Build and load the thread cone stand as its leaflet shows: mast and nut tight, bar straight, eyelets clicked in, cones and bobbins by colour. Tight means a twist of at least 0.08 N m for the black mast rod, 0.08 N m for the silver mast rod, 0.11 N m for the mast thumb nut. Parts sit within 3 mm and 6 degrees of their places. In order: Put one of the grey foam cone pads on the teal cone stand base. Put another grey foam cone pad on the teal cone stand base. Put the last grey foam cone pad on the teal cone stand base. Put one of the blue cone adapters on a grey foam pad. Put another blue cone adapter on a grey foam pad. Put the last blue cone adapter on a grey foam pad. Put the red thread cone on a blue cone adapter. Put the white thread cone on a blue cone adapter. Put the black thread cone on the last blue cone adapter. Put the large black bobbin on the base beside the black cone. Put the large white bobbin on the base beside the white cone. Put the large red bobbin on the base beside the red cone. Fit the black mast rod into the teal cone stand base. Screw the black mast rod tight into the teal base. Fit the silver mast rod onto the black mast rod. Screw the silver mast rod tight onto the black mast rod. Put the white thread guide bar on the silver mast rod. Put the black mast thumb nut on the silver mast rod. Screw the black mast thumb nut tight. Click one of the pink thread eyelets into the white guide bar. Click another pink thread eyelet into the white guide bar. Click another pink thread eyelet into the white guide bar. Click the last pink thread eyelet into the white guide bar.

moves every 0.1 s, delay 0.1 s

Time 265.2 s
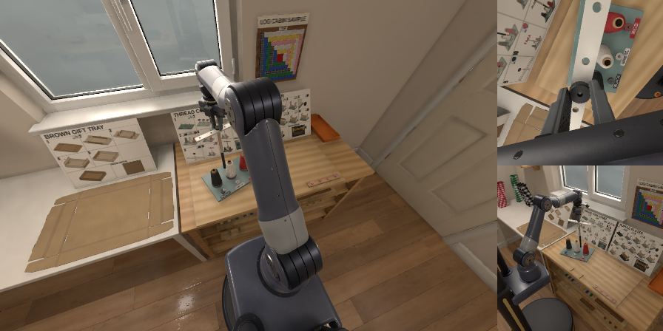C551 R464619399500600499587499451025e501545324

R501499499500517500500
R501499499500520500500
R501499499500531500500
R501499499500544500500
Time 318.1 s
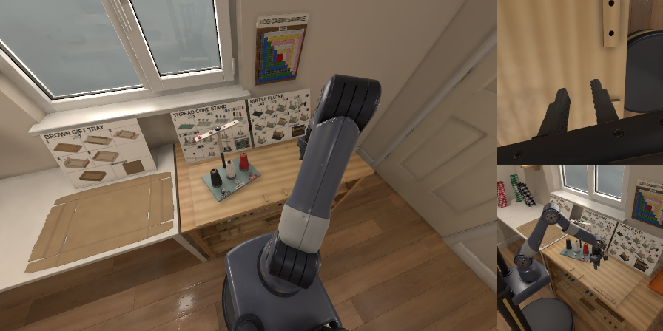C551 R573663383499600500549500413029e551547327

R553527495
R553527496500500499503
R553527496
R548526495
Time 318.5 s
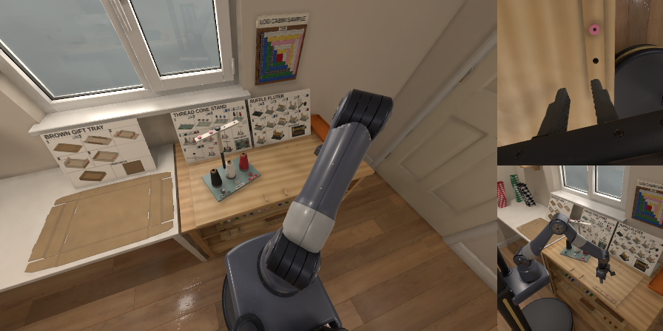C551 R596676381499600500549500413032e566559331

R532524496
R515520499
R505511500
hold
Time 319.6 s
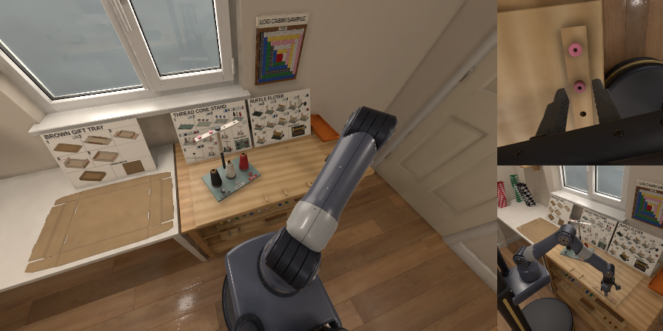C551 R608686380500600500549500413032e572566333

hold
hold
R498505499
R498510499
R498511499
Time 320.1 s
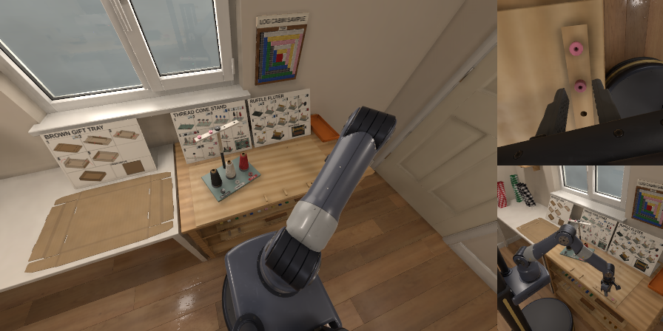C551 R607688380500600500549500413032e573568333

R499508499
R499505499
hold
hold
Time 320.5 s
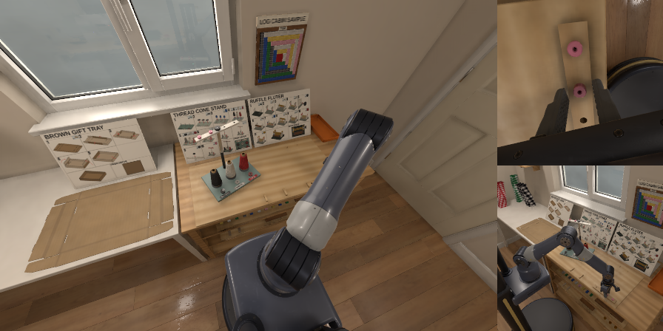C551 R607691380500600500549500413032e573569334

R500499500500500500475
hold
hold
hold
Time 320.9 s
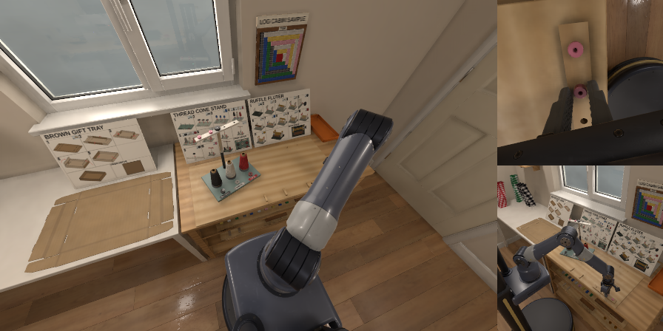C551 R607691380500600500549500413015e573569334

hold
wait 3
R498488499
R493477500
R476472503
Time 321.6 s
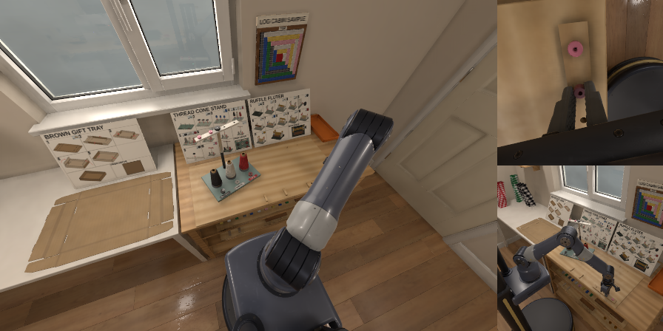C551 R607689380500600500549500413014e573568334

R459472506
R450470508
R448470508
R448470508
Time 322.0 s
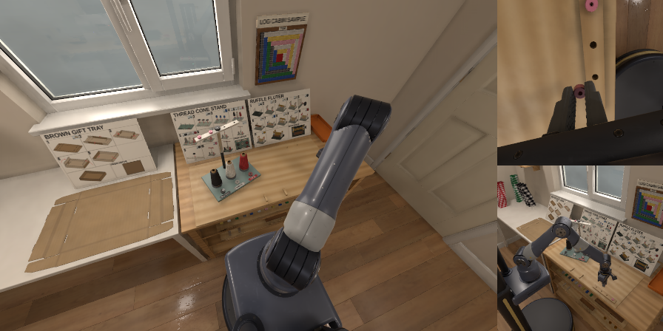C551 R592677383500600500549500413014e562557332

R448471508
R448471508
R449471508501500501500
R448470508
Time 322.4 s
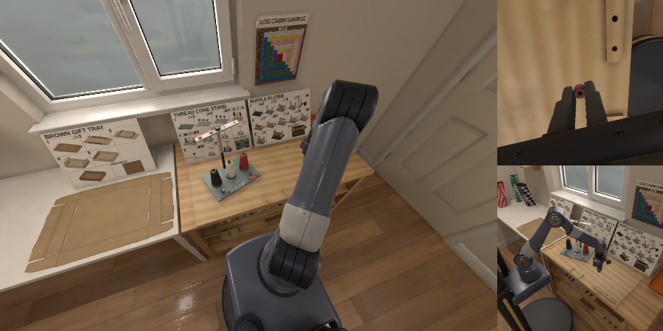C551 R567662387501600500549500413014e544545327

R448471508
R448471509
R449470508
R449471508
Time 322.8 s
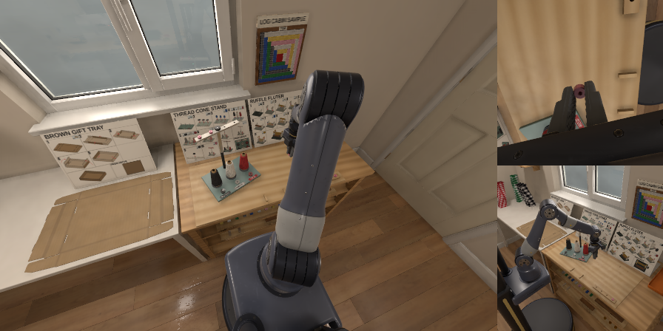C551 R544650391500600501549500413014e532540322

R449471508
R449471508
R449470508
R449471508
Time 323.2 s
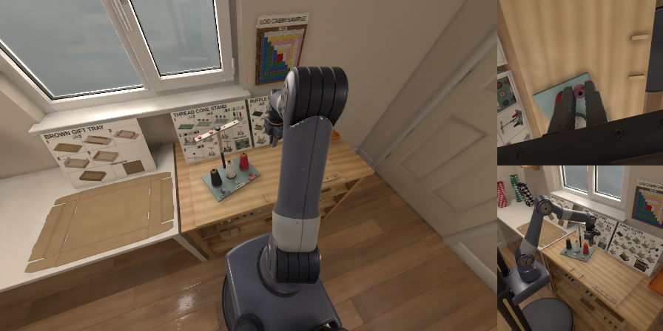C551 R525638394501600501549500413014e525538320

R449471508
R449471508
R450471508
R449471508
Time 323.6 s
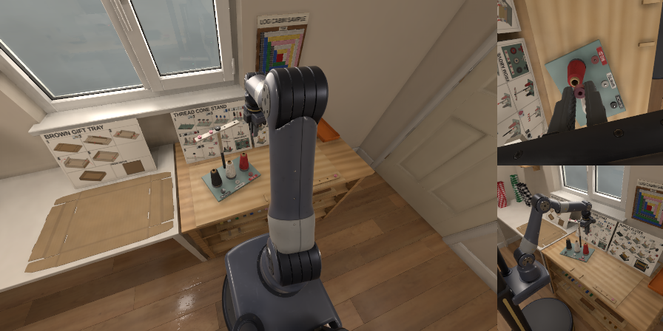C551 R502626398501600501549500413014e517538319

R450472508
R450475508
R454483507
R470499504
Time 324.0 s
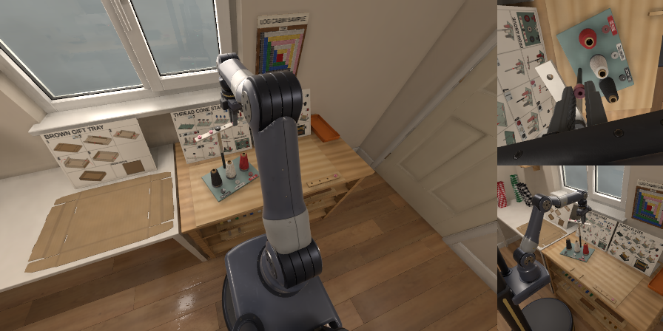C551 R477613403501600500549500413014e506544324

R487513502
R497511500
R500504499
hold
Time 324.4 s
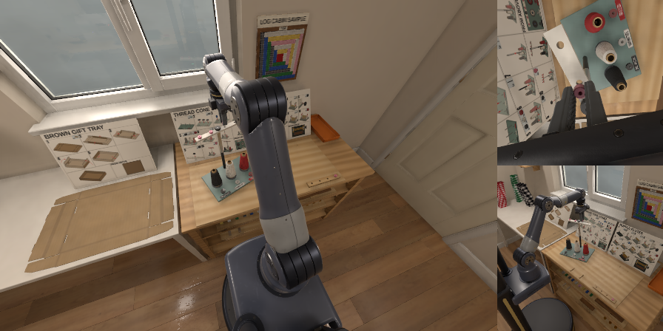C551 R471616403501600500549500413014e504546326

hold
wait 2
R502499499
hold
R502499499
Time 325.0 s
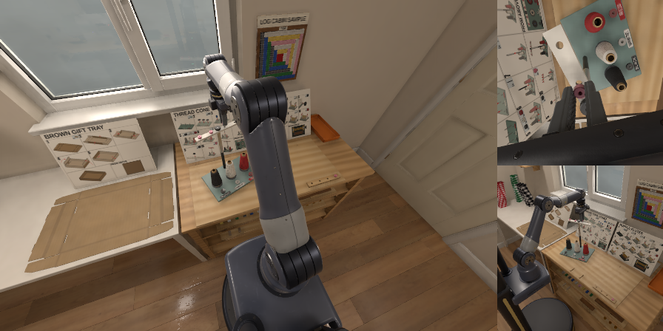C551 R471616403501600500549500413014e504545325

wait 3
R501500500
R501502500
R500504500
R500504500
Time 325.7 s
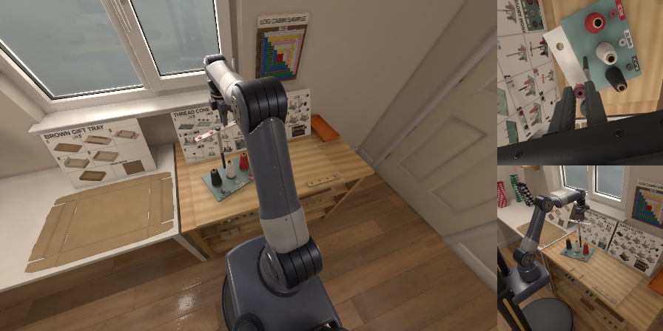C551 R471617404501600500549500413014e504546326

R501504500
R501504499
R501504499
R501503499
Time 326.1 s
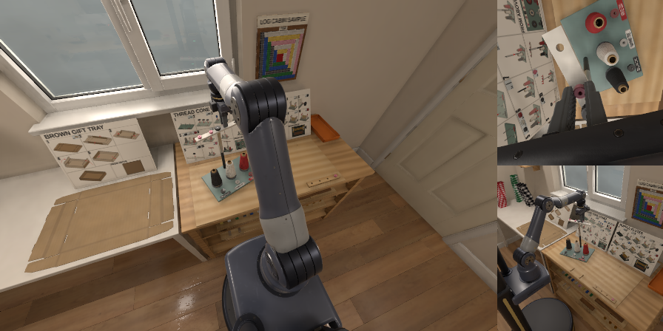C551 R471619404501600500549500413014e504546326

R501502499
R501501499
hold
hold
